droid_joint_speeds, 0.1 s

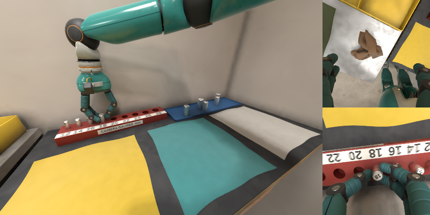R joints 87 45 -83 75 92 -76 -19, 550 -159 892, 3 2 -100, 40 92 3, 9, tips 0 -14 146, 12 13 147, -12 12 146. L joints 95 68 -55 101 -73 108 -31, 425 224 1142, -1 0 -100, 0 -100 0, 126, tips 0 75 145, 12 -74 147, -12 -74 147. Torso joints 487. Base. Head -46 25. Camera 172 -66 1077, 63 -65 -42, -72 -70 0

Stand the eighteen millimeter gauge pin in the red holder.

[0.00, 0.00, 0.00, 0.00, 0.00, 0.00, 0.00, 0.90, 0.000, -0.024, 0.002, 0.000, 0.021, 0.001, 0.000, 0.022, -0.001, 0.00, 0.00, 0.00, 0.00, 0.00, 0.00, 0.00, 0.00, 0.000, 0.000, 0.000, 0.000, 0.000, 0.000, 0.000, 0.000, 0.000, 0.000, 0.000, 0.000, 0.00, 0.00, 0.00]
